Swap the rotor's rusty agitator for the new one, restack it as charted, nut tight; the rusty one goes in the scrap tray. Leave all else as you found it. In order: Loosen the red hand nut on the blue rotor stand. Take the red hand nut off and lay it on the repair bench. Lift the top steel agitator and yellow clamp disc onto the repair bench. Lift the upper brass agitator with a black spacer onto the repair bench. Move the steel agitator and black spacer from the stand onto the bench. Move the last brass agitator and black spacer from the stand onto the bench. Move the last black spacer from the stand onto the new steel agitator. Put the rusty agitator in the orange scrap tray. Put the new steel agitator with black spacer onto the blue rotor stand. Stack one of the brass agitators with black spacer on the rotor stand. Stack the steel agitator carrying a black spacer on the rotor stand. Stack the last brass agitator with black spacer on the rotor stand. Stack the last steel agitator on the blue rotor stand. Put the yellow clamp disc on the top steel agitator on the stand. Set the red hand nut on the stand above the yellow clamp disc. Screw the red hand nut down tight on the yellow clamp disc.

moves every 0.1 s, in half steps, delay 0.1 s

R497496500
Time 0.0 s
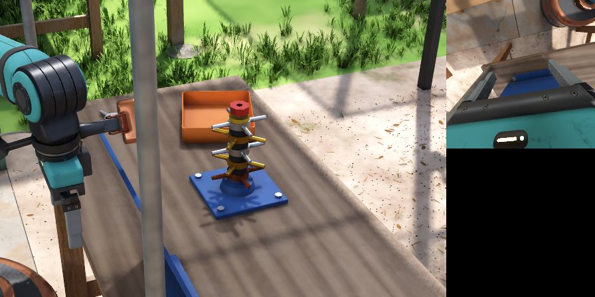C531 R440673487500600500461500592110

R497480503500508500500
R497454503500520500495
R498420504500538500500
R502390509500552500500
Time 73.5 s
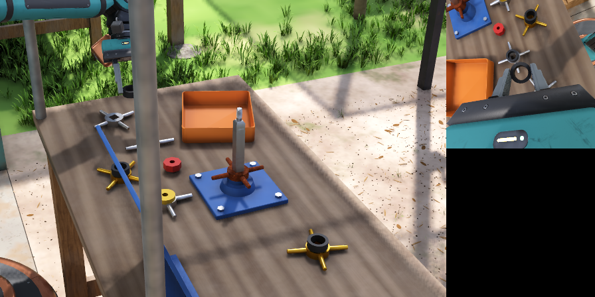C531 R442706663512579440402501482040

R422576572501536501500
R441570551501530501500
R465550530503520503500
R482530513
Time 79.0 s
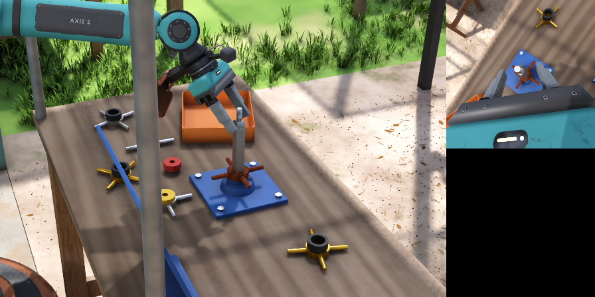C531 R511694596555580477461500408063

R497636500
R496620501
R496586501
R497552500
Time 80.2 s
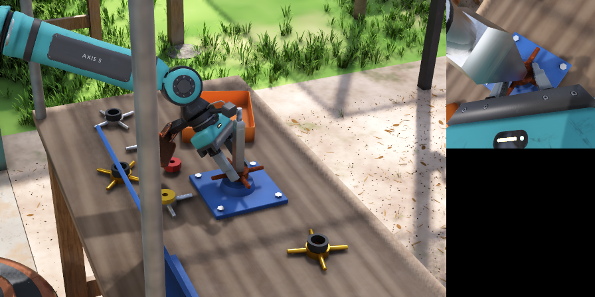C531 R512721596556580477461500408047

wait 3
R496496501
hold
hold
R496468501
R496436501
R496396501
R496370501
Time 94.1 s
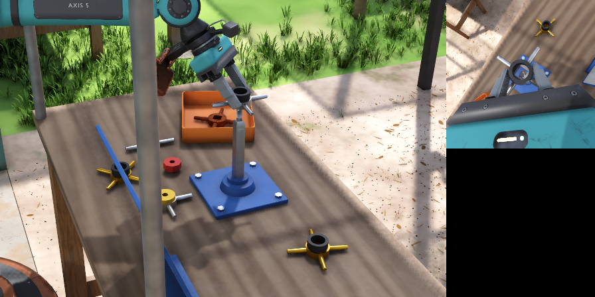C531 R512676596555580477461500408047

hold
R496520501500498500500
R496546501
R496564501
R496572501
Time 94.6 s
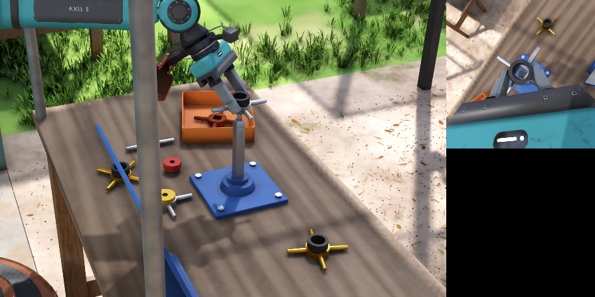C531 R512683596556580478462500408047

R496580501
R496594501
R496612501
R496626501
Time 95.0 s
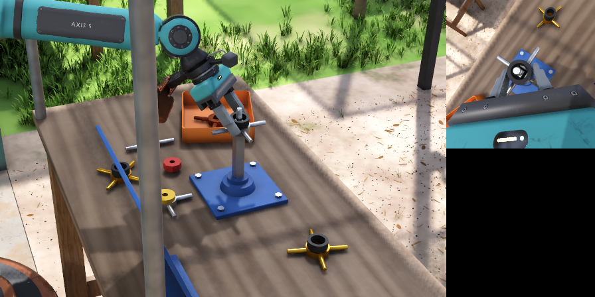C531 R511699596556580477462500408047

R496626501
R496618501
R496590501
R497562500
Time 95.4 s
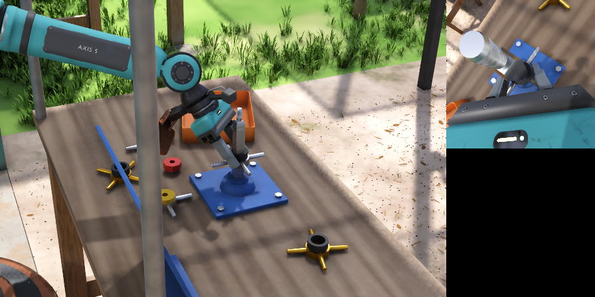C531 R511716596556580477462500407047

R496532501
hold
hold
hold
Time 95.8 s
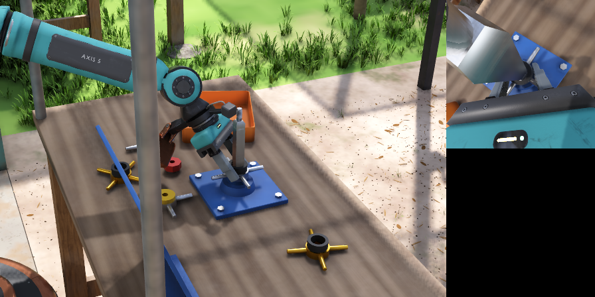C531 R511721596556580477462500407047

R499498501500500500510
hold
hold
hold
R497494500
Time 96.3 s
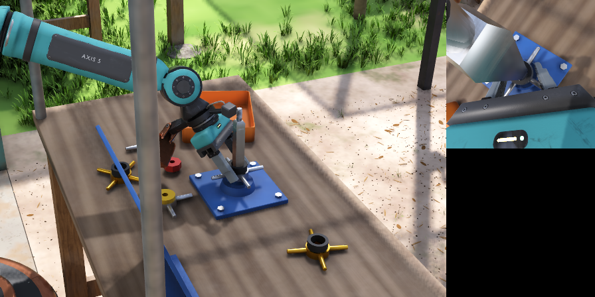C531 R511721596556580477462500407057

R497470500
R497440500
R497402500
R497374500
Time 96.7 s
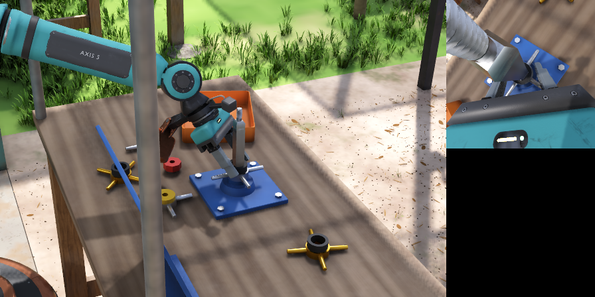C531 R511714596556580477462500407057

R497358500
R499354499
R505366490500502500500
R517384477500504500500
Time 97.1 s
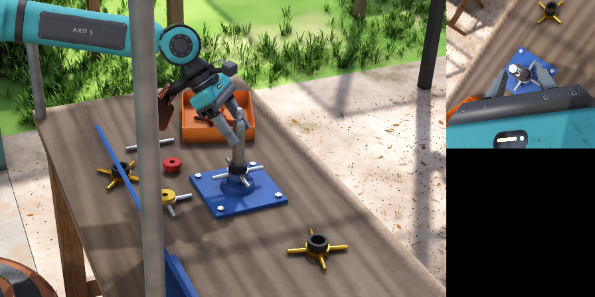C531 R511691596555580477462500408057

R539426448500508500500
R559466419499512501500
R574508400500514503500
R578532390501514501500
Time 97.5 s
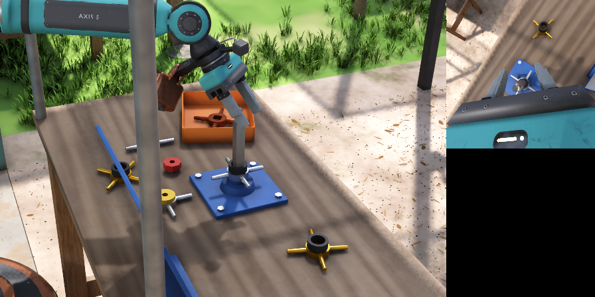C531 R519683585553581475457500410057

R580548389501514501500
R577554389501514501500
R577562391500514503500
R577566394501514501500
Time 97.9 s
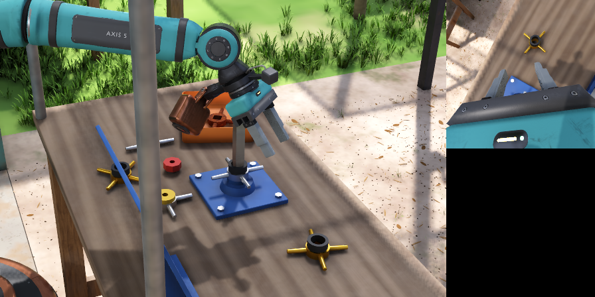C531 R532692568550582472450500413057

R574574397501514501500
R569580401501516501500
R563590409499514501500
R556596419499514501500
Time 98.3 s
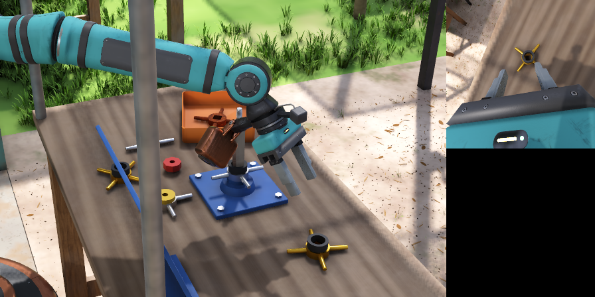C531 R544705551546583469444500417057

R542592440500512500500
R526580460501510501500
R512554481
R503528492500504500510
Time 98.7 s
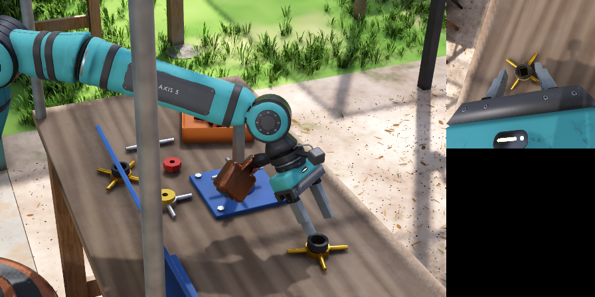C531 R550719543544584467439500421057

hold
hold
hold
hold
hold
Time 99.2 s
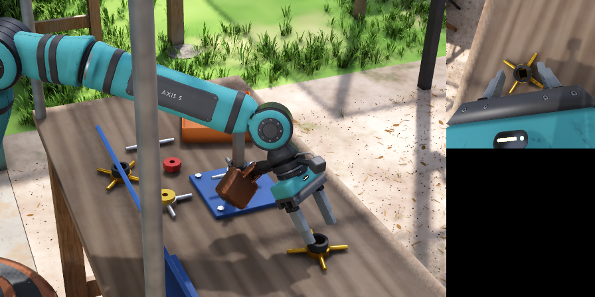C531 R550720542543583466438500421067

R497514503
R496532501500500500497
R496550501
R497556500
R497544500
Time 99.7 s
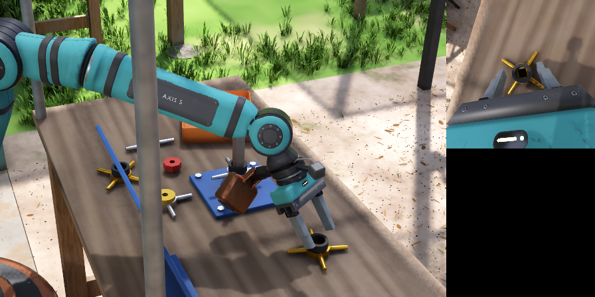C531 R550726543543583466438500421064

R499530501
R499514501
hold
hold
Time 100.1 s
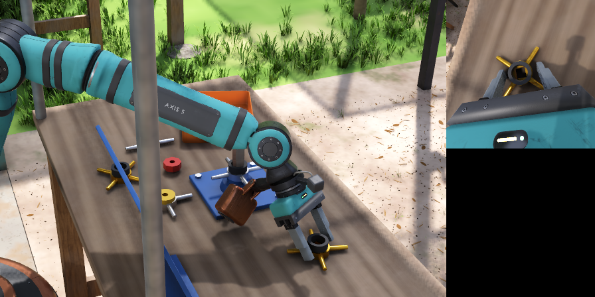C531 R550731543543583466438500421064

R497498500500500500470
hold
hold
hold
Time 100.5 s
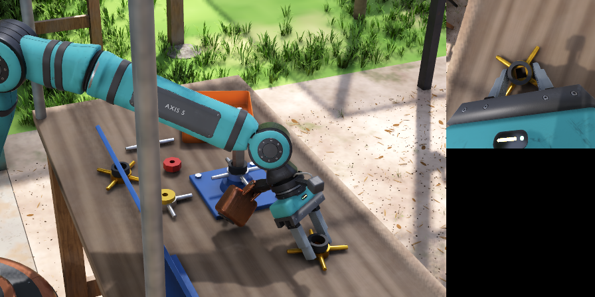C531 R550732543543583466438500421047

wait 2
R497484503
R497468503
R496428501500506500500
R494392503500512500500
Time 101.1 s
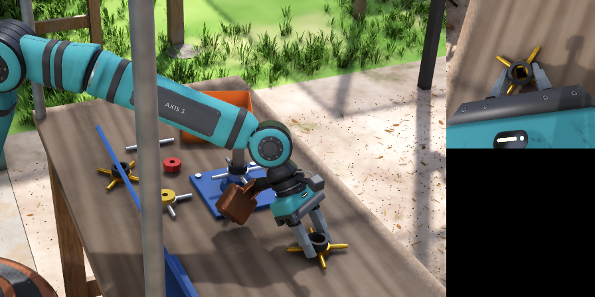C531 R550728543543584466438500422047

R490362507499518499500
R485350514499520499500
R478346526499522499500
R469350537499522499500
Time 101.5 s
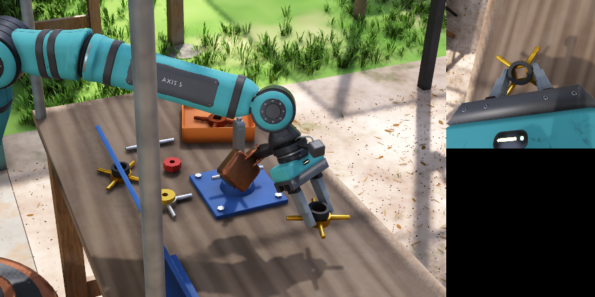C531 R548706544539584462430500429047

R458358552499522499500
R448370564499522499500
R437384582500522500500
R425402593500522500500
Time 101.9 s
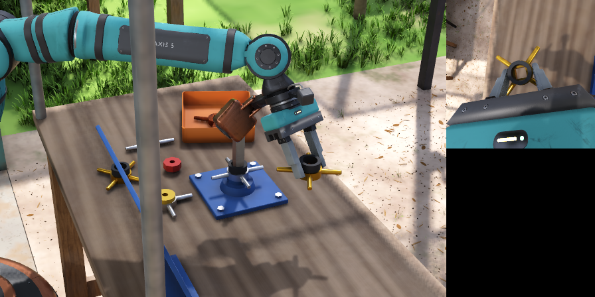C531 R541685554534583457422500438047

R420422606500522500500
R413438612500520500500
R410452618500520500500
R407460621500522500500
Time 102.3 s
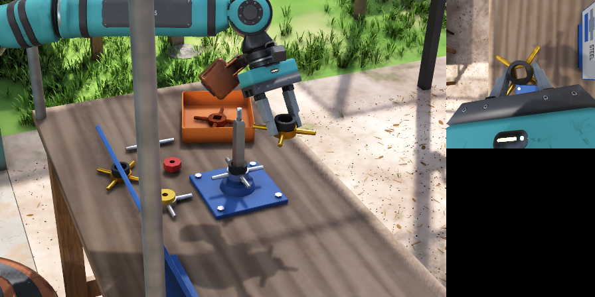C531 R528675571529583453415500448047

R407472623500522500500
R409486619500522500500
R422508601500518500500
R440524577500514500500
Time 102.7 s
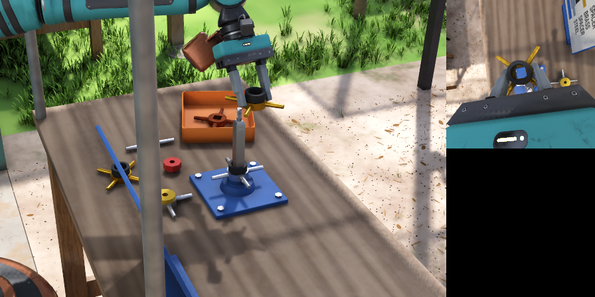C531 R515672590523583449409500458047

R464526547500510500500
R481518523
hold
hold
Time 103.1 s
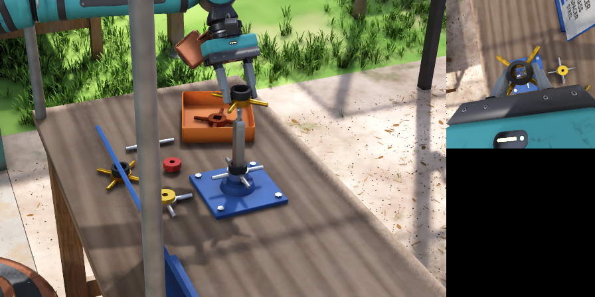C531 R511676595521583449407500462047

hold
hold
R497518500
R497540500
R497558500
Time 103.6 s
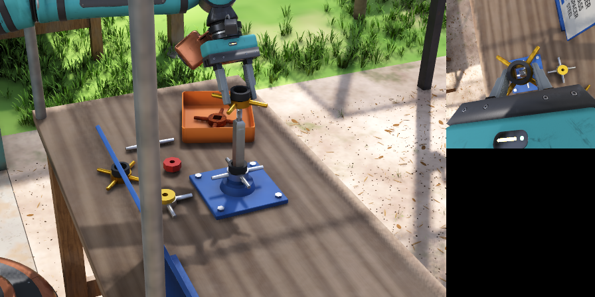C531 R510677596521583449407500462047

R499564501
R497568503
R497572503
R496588501
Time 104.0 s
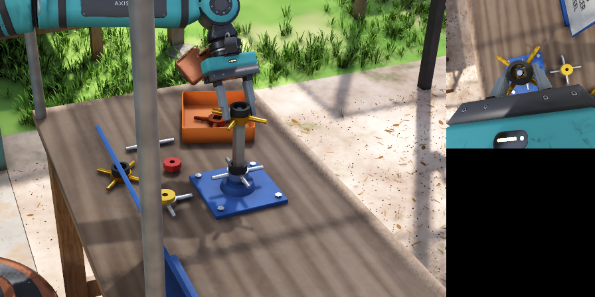C531 R511688596521583448407500462047

R497602500
R496604501
R497594503
R497570503
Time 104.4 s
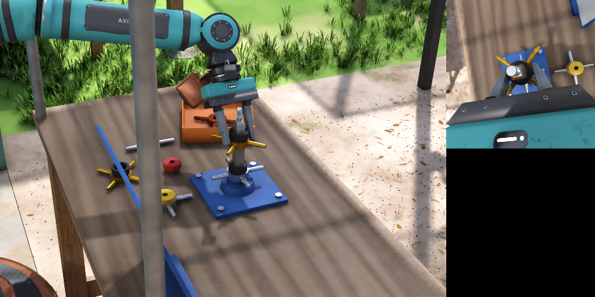C531 R511705595521583448407500462047

R496548501
R497524500
hold
hold
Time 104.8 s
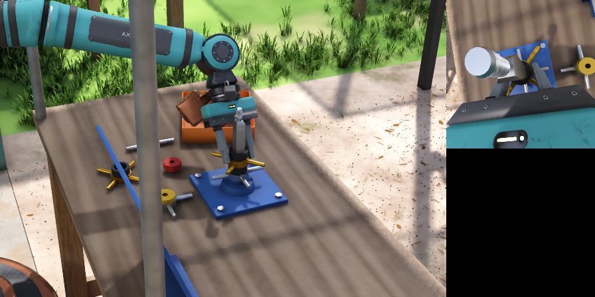C531 R510713596521583449407500462047

hold
R497500500501500501511
hold
hold
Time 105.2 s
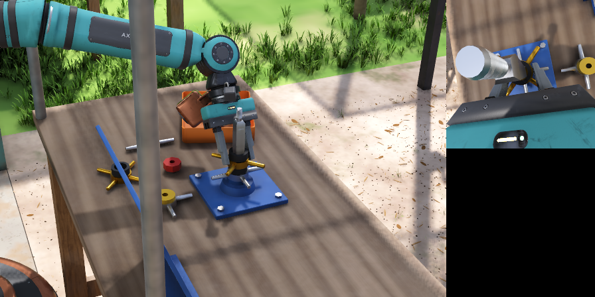C531 R510713595521584449407500462058

R499498501500500500500
R499482501
R499458501
R497424500
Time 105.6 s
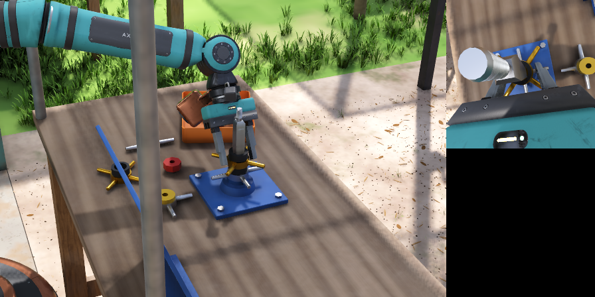C531 R511711596521584449407500462058

R497392500
R496376501
R497374503500498500500
R485396514499494499500
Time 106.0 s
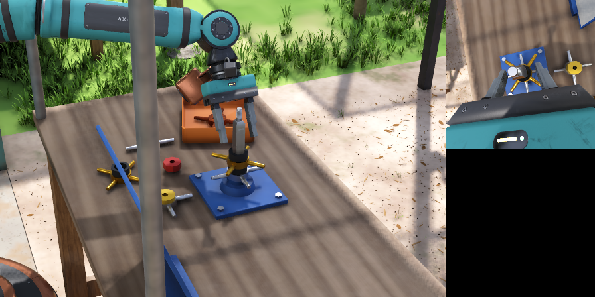C531 R510694596521584449408500462058

R463428531499486499500
R437466553499476499500
R415496570500470500500
R404518582500466500500
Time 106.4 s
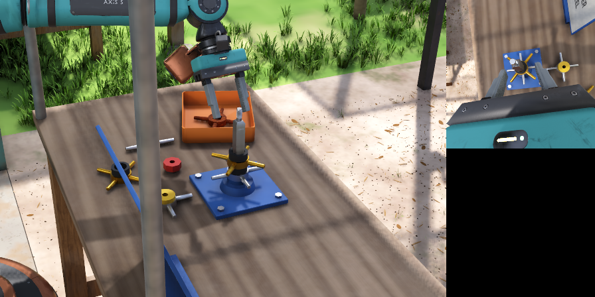C531 R503686602526583451412500452058

R399532588500464500500
R397540589500462500500
R397546589501462501500
R397550589501462501500
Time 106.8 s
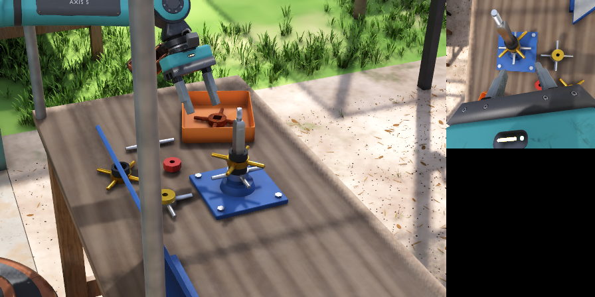C531 R487692617536583457424500435058

R399554588503462500500
R400560586503462500500
R403564584503462500500
R407574580501462501500
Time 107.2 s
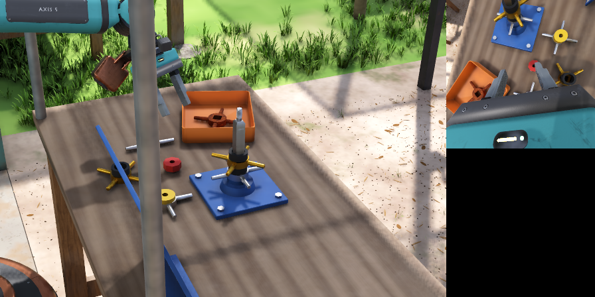C531 R470703633545583467441500419058

R413586574501462501500
R429590562501464501500
R450586543501470501500
R471566524501478501500
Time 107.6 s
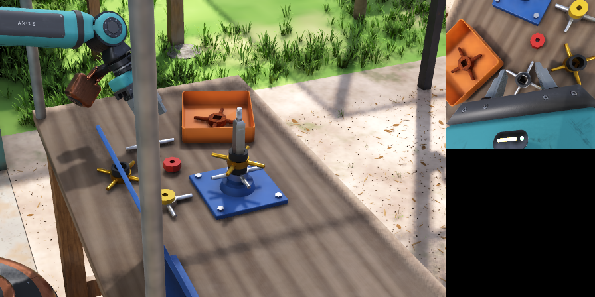C531 R459717642550583476457500410058

R485540511
R494518505501494501510
hold
hold
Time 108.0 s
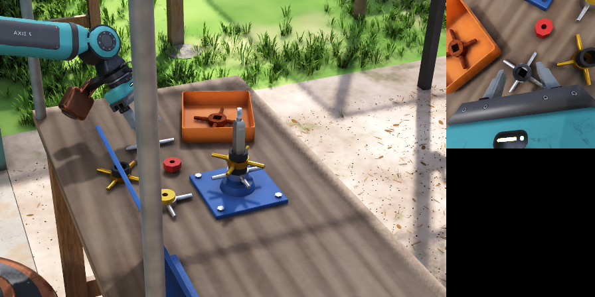C531 R459720643551583478461500408068

hold
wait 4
R499498496
hold
hold
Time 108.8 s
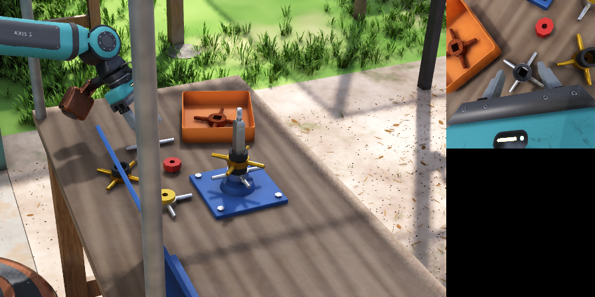C531 R459720643550584478461500408068

R499498499
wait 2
R499514499
R500532500499498499497
R500550500
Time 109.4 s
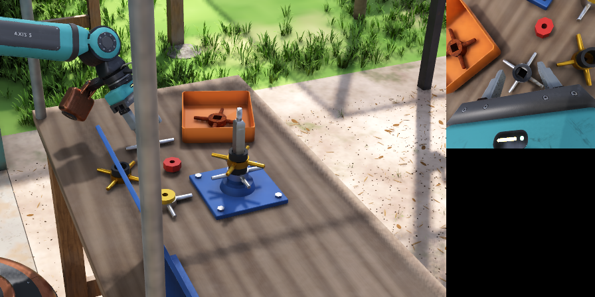C531 R459722643551584478461500408065

R499556499
R497548500
R497532500
hold
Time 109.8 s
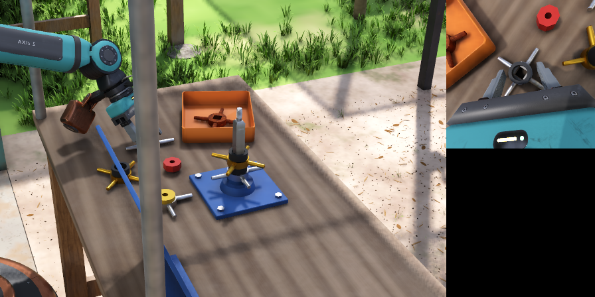C531 R459730643551583478461500408065

hold
R499500499
R499498499500500500470
hold
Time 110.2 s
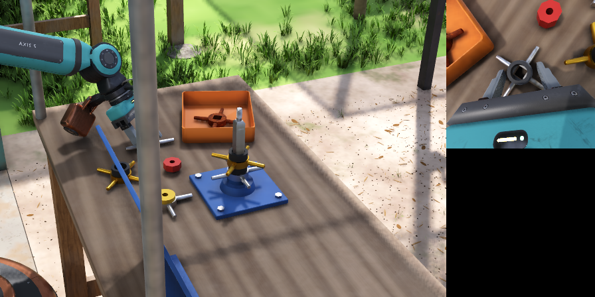C531 R459731643551583478461500408053

hold
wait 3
R499486499
R500470497
R507438490
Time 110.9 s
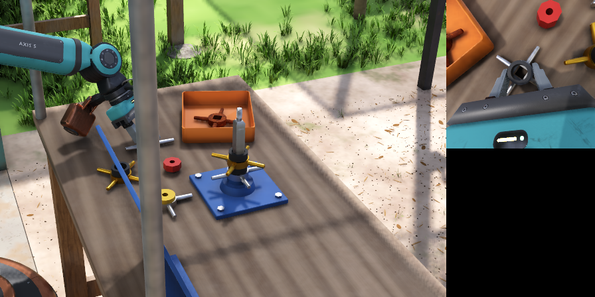C531 R459730643551583478461499408047

R521410481
R538392465501500499500
R554388453
R565392440
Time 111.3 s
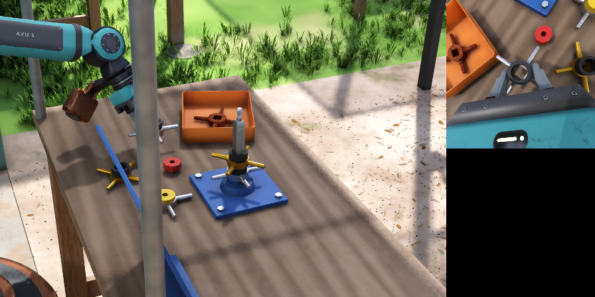C531 R464715639551584479462500408047

R572398434
R577404430499500499500
R581406428
R582410427
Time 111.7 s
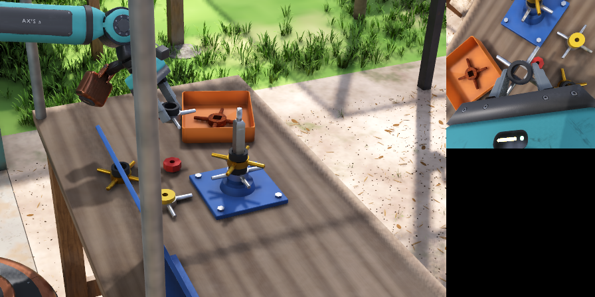C531 R476700628551584479462500408047

R585412424
R584416423
R585416422
R587418420
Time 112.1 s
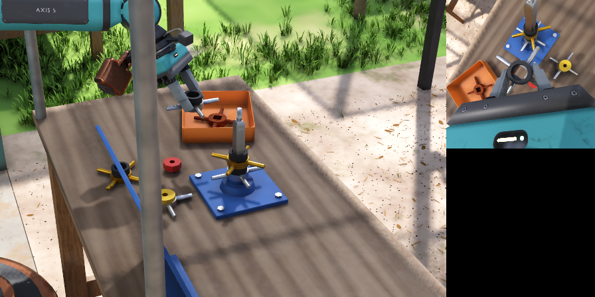C531 R490687616551584479462500408047

R588422422
R590430420499500499500
R587440423
R572464434
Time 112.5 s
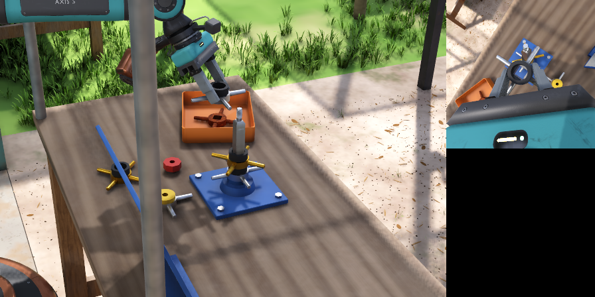C531 R504676603551584479462500407047

R552490450
R530502470
R512502486
hold
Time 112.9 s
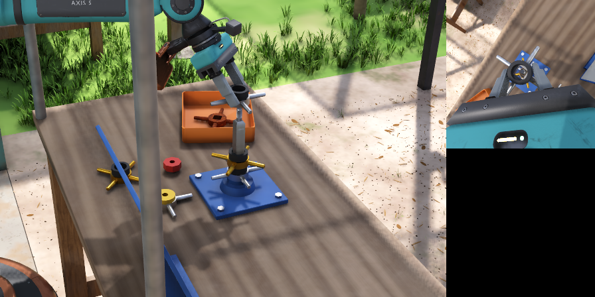C531 R511675596551583479462500408047

hold
R499496501
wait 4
R496496501
hold
hold
R496518501
R497542503
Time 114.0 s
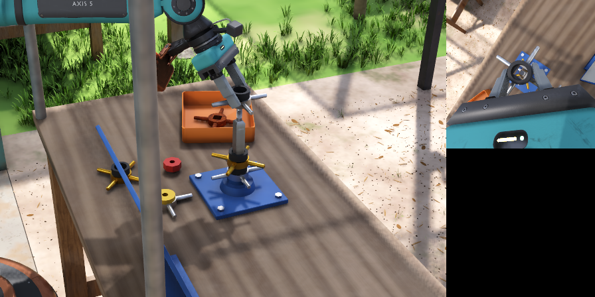C531 R511676596551583479462500408047

R497560503
R496568501
R496572501
R496578501
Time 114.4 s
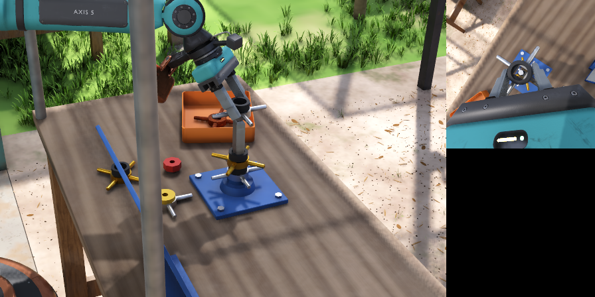C531 R511686597551583479462500408047

R496586501
R497586500
R497572500
R497550500
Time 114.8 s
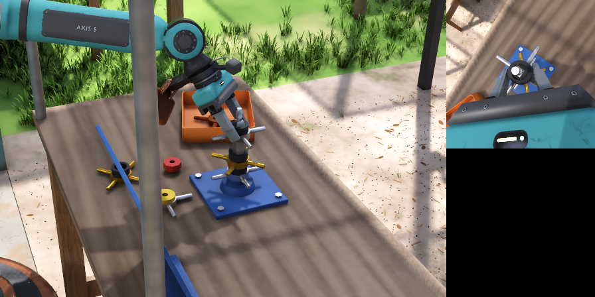C531 R511700596551583479462500408047

R496526501
hold
hold
hold
